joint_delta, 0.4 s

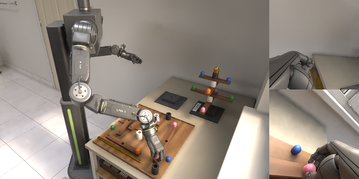R joints -9 47 -3 82 13 -58 70, 395 -550 46, -3 1 -100, 51 -86 -3, 16, tips 12 23 104, 20 52 105, 5 52 105, -8 36 47, -18 35 42. L joints -40 14 13 134 21 -36 76, 370 259 200, 61 -61 -51, -63 -76 15, 81, tips 13 10 103, 18 -89 104, 3 -90 105, -11 -90 102, -24 -88 86. Torso joints 877. Base. Camera 257 -1151 742, 5 87 -49, 100 -6 -1

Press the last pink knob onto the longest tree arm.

R504494496488495508500484t503527488i497487495m500486493r500500501l501499501 L500500500500500500500500
